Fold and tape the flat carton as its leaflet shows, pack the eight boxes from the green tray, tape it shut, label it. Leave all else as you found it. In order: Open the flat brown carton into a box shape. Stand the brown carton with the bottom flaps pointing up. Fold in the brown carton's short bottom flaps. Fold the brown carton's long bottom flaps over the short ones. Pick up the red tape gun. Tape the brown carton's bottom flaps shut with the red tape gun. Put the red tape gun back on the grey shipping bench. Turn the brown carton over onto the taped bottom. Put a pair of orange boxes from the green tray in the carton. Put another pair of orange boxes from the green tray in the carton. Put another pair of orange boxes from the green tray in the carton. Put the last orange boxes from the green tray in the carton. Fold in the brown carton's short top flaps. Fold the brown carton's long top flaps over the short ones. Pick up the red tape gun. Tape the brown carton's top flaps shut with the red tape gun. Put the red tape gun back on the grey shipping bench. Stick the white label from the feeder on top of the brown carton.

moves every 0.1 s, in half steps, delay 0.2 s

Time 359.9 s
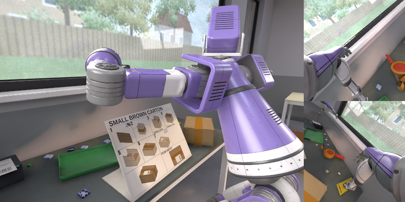C512 R573536549474597503404474511078t515500625i521594626m504594626r488594622e670517513 L445536461487594532537534414096t515531612i521376612m504375613r488375610e474515353

B487540519
B487541520
B487541520
B488541520
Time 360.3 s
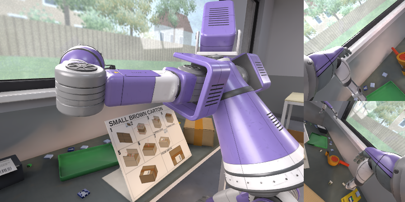C512 R555536533474597501404474505078t515500625i521594626m504594626r488594622e654517502 L433536438485594531542534416096t515531612i521376612m504375613r488375610e468515332

B488540519
B488538518
B488538518
B489537518
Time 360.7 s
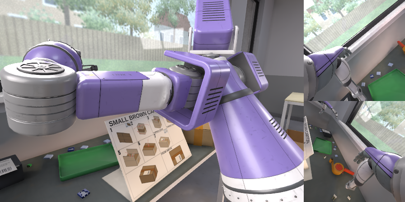C512 R538536517474597500403474500078t515500625i521594626m504594626r488594622e639517491 L422536415483594530547534419096t515531612i521376612m504375613r488375610e463515311

B490535517
B490533516
B490531515
B491530514
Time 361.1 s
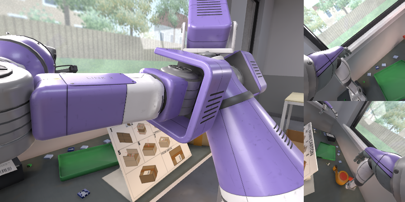C512 R524536501474597499404474495078t515500625i521594626m504594626r488594622e626517481 L413536394482594529551534421096t515531612i521376612m504375613r488375610e459515292

B492527513
B493524512
B493522511
B494519509
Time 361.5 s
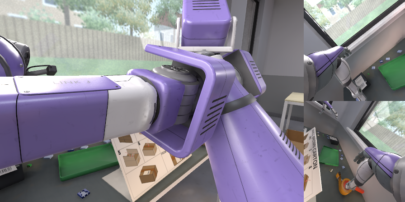C512 R514536488474597498404474491078t515500625i521594626m504594626r488594622e616517472 L407536376481594528554534423096t515531612i521376612m504375613r488375610e457515276

B495517508
B496514507
B497512505
B498508504
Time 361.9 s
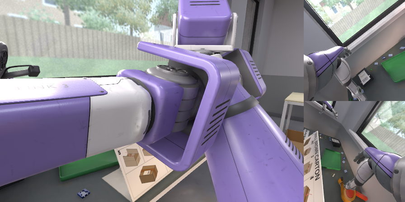C512 R508536480474597497404474489078t515500625i521594626m504594626r488594622e610517466 L404536366480594528556535425096t515531612i521376612m504375613r488375610e456515267

B499505502
hold
hold
hold
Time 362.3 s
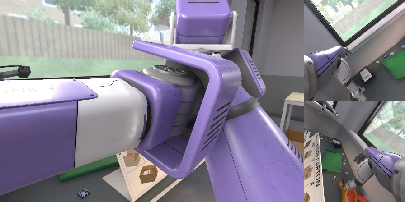C512 R506536477474597497404474488078t515500625i521594626m504594626r488594622e609517464 L402536362480594528556534425096t515531612i521376612m504375613r488375610e456515264

hold
hold
Rt500502500i500498500m500498500r500498500 L492520510505492508500t500498501i500502502m500503502r500503502
Rt500508500i500492500m500492500r500492500 L484540520513482518500t500493505i500508506m500509506r500509506
Rt500511500i500489500m500488500r500488500 L482552525515478523500t500489507i500512508m500512508r500512509
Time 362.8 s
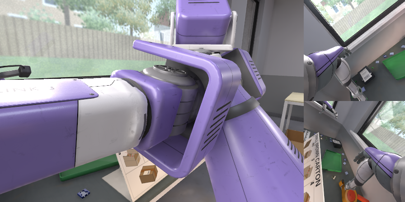C512 R506536478474597497404474488078t515500625i521594626m504594626r488594622e609517464 L402536363479594528557535425096t515531612i521376612m504375613r488375610e456515264

Rt500511500i500489500m500488500r500488500 L481554527517478523500i500512508m500512508r500511508
Rt500510500i500490500m500493500r500494500 L481556529519478524500t500494503i500511507m500511506r500512506
Rt500503500i500495500m500495500r500495500 L481558529518476526500t500496502i500511506m500512504r500513503
Rt500502500i500496500m500496500r500496500 L480558531517476528500t500495503i500513504m500511502r500512502
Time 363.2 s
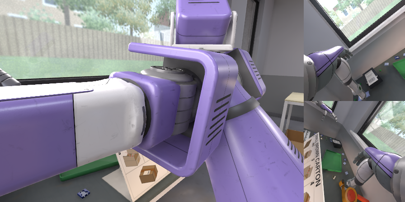C512 R506536477474597497404474488055t515512625i521581626m504581626r488581622e609517464 L397547368460585533561552440096t515520619i521388621m504388622r488388619e454517266

Rt500499500i500499500m500499500 L476562536521474529500t500493504i500512502m500510501r500510501
Rt500507499i500495499m500498499 L472570541524470532500t500492503i500510500m500511500r500512500
Rt500501500i500499500m499499500 L471576543525470535500t500489503i500510500m500512500r500512500e444560605
Rt500504500i500498500m500498500 L473578539522472532500t500487502i500510500m500512500r500512500e456566607
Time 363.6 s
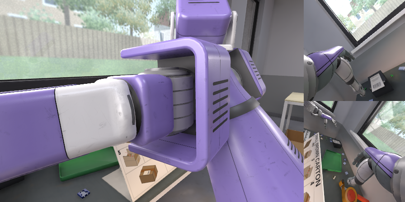C512 R506536477474597497404474488048t515514625i521577626m505577626r488577622e609517464 L392559375438571534558571459096t515514622i521404626m504402625r488403622e444524279

Rt500499500i500502500m499500500 L477576534518476526500t500487501i500511500m500512500r500512500e471568600
L480576525513482518500i500510499m500512500r500512500e487564582
Rm500501500 L481574516508490512500t500494499i500511500m500512500r500512500e496554563
L484576509t500491499i500512500m500512500r500511500e502546548
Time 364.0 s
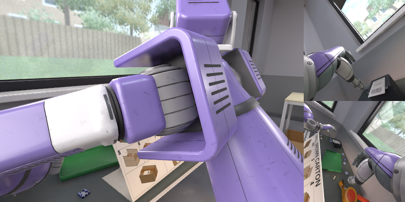C512 R506536478474597497404474488043t515518624i521575625m504576625r488577622e609517464 L386575383419551530547586481066t515498625i521417626m504418625r488419622e438538299

L485574505499498502500t500489500i500511500m500505500r500505500e507542539
L486574503t500489500i500506500m500505500r500504500e508536535
L488568504t500488500i500503500m500503500
L488558504t500488500
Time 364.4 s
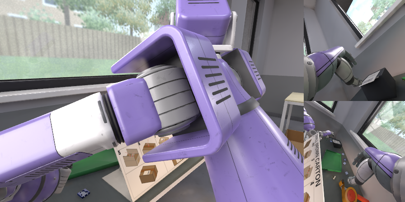C512 R506535477474597497404474488045t515517624i521576625m504577625r488577622e609517464 L382591384416547529544588485043t515488624i521431625m504429625r488430622e439547308

L492538504t500496499i500503499m500502499
L497518501t501486497i500509498m500505499
Lt500497500i500499500m499500500
Lt500492499i500502500m500501500
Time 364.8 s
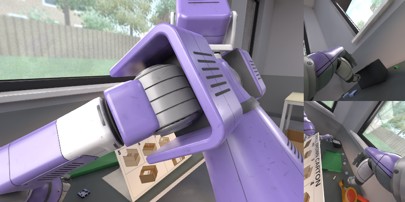C512 R506536478474597497404474488045t515517624i521576625m504577625r488577622e609517464 L380601385416547528544588485028t515477624i521434625m504433625r488432622e440552312

Lt499503501i500495501m500498500
L493500502
L481500506
L471500509m500499501
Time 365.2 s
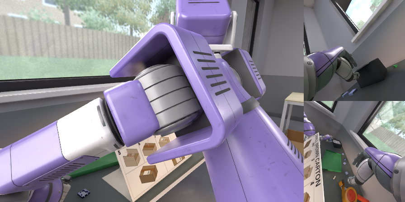C512 R506536478474597497404474488045t515517624i521576625m504577625r488577622e609517464 L380602385416547528544588484022t515471624i521435625m504434625r488432622e440552312

L469502510
L471502510
L469500510
L474500507
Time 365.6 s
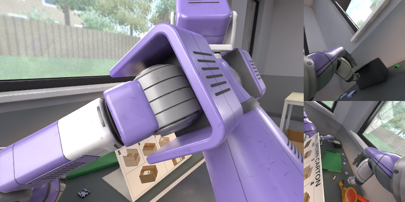C512 R506536478474597497404474488045t515517624i521576625m504577625r488577622e609517464 L375602387416547528544588485026t515473624i521433625m504432626r488432622e440552316

L487500506
hold
hold
hold
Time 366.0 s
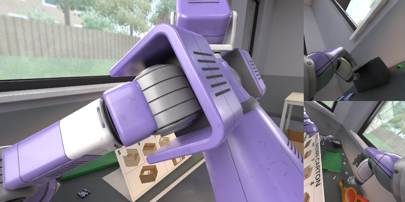C512 R506536478474597497404474488045t515517624i521576625m504577625r488577622e609517464 L370602389417547528544588484026t515474624i521433625m504432626r488432622e440553318

Lt500496500i500505500m500506499r500505500
hold
Li500505500m500505500r500505500
Lt500497500i500505500m500504500r500505500
Lt500497500i500505500m500504500r500505500
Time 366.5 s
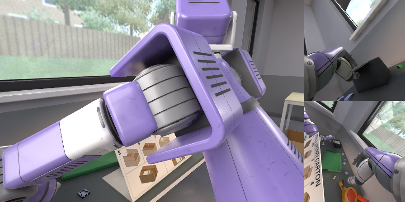C512 R506536478474597497404474488045t515517624i521576625m504577625r488577622e609517464 L370602389416547528544588484017t515470624i521438625m504438625r488437622e440553318

Lt500497500i500505500m500505500r500505500
Lt500497500i500505500m500504500r500505500
Lt500497500i500505500m500505500r500505500
Lt500496500i500506500m500505500r500505500
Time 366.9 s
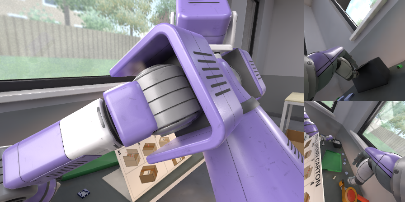C512 R506536478474597497404474488045t515517624i521576625m504577625r488577622e609517464 L370602388416547528544588484008t515467624i521443626m504443625r488443622e440553318

Lt500496500i500500499m500502500r500505500
Lt500496500m500499499
L500502500500502500500t500498500i500499499
Lt500497499i500506499m500503499
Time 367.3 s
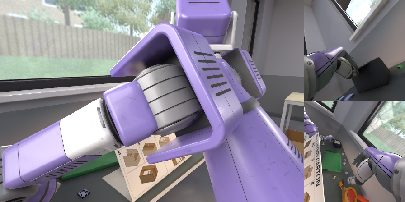C512 R506536477474597497404474488045t515517624i521576625m504577625r488577622e609517464 L370602388416547528544588485003t515463624i521445625m504445626r488448622e440553317

Lt501493497i500508498m500505499r500502499
Lt501490496i499509498m500505499r500503499
hold
Lr500503499
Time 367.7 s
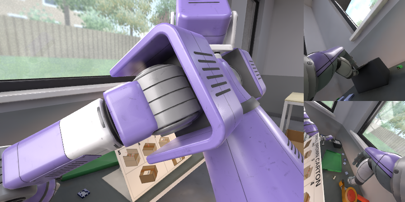C512 R506536477474597497404474488045t515517624i521576625m504577625r488577622e609517464 L370601388416547529544589484000t515461623i521447625m504446625r487449622e440553317

hold
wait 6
L503500497
L510492495e495488492
L520478492e492480482
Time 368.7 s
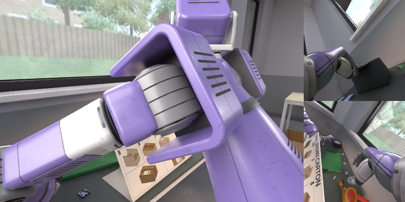C512 R506536478474597497404474488045t515517624i521576625m504577625r488577622e609517464 L370601389416546529544589484000t515461623i521448626m504447625r487449622e440552317

L524462492e490474471
L520444492t500493498i500508497m500503499e489468466
L515432495e489462462
L512422496e490460462
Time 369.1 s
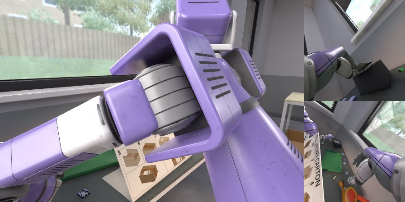C512 R506536477474597497404474488045t515517624i521576625m504577625r488577622e609517464 L374596387417547529544588484000t515460623i520448625m504448625r487451621e438547312

L515420495r500501500e492460463
L516420497e494460464
L519422501499504497500e496460464
L524420505496508494500e499458463
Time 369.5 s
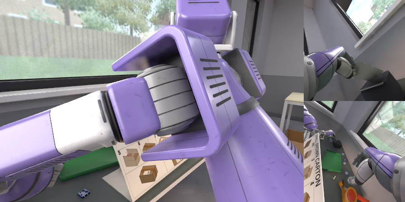C512 R506536477474597497404474488045t515517624i521576625m504577625r488577622e609517464 L377579386417547529544588484000t515460623i521449625m504449625r487452621e436539304

L531420509493512491500e501454462
L541424517489516490500e502454465
L550424527487522484500e504452467
L555426535484526481500e503452474
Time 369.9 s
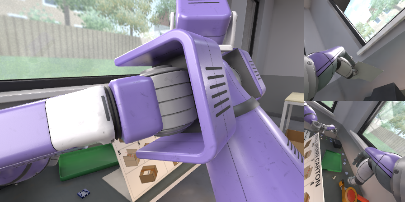C512 R506536477474597497404474488045t515517624i521576625m504577625r488577622e609517464 L383563388421552532547585478000t515460623i521449625m503449625r487452621e437529296

L560426539480530478500e503448480
L563426543479534475500e503444486
L565428543479534475500
L567426544479534475500
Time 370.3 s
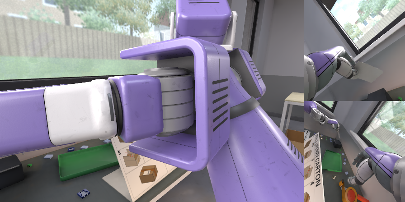C512 R506536478474597497404474488045t515517624i521576625m504577625r488577622e609517464 L396548395436567538552574458000t515460623i521449625m504449625r487452621e437518291

L565430543477534475500
L566426546477534475500
L566426546477534475500e499428536
L561434542481530476500m501504498r500501500e501434537
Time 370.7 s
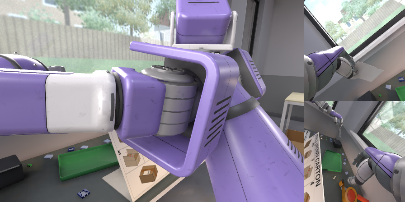C512 R506536477474597497404474488045t515517624i521576625m504577625r488577622e609517464 L410533405459582540551556435000t515460623i521449625m504449625r487452621e437506295

L553444535484526479500e502448535
L538464525488518485500e502464529
L517484511e501484513
L504496501499502497500
